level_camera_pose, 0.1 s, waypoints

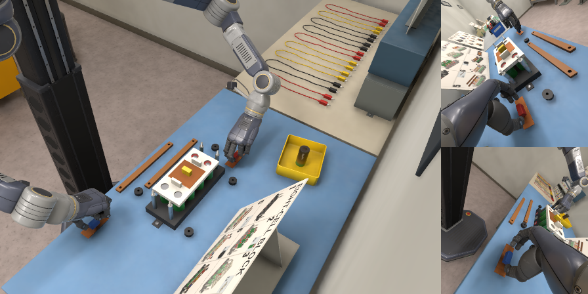R -294 847 516, 0 100 0, 55 -1 83, 40, tips 15 19 124, 24 74 125, 6 74 125, -10 40 66, -21 39 60. L 93 846 771, 0 100 0, 56 0 83, 39, tips 15 -20 124, 23 -73 125, 6 -74 125, -10 -40 66, -21 -39 59. Base. Camera 889, 4 73 68, 100 -5 0
R427712379500600500555499583040t500500500i500500500m500500500r500500500l500500500 L523712443500600500556500583039t500500500i500500500m500500500r500500500l500500500 B500500500

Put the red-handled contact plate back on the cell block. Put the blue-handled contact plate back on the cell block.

R426716379501600500555500584040i500501500l499500500 L523716443500600500557500582039t500501500i500499500m500499500l500500499 B501499500
